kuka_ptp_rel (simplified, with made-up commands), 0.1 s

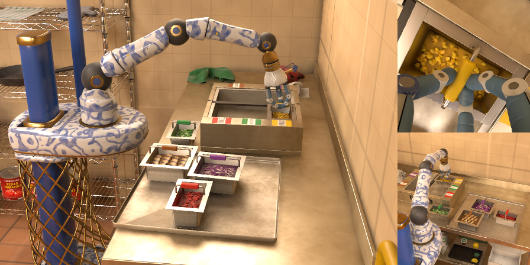R joints -19 57 -22 48 22 62 90, 740 118 143, 27 6 -96, 3 -100 -5, 9, tips 0 -18 146, 6 7 142, -6 7 143. Torso joints 583. Base. Camera 677 -1725 814, -13 91 -40, 99 14 -1

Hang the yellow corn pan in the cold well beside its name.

PTP_REL {A1 -0.02, A2 -0.05, A3 -0.01, A4 0.07, A5 -0.01, A6 -0.02, A7 0.00}
GRIP(13.2)
SET_index({index_x 1.5, index_y 1.2, index_z 0.5})
SET_middle({middle_x -1.1, middle_y 0.8, middle_z 0.5})
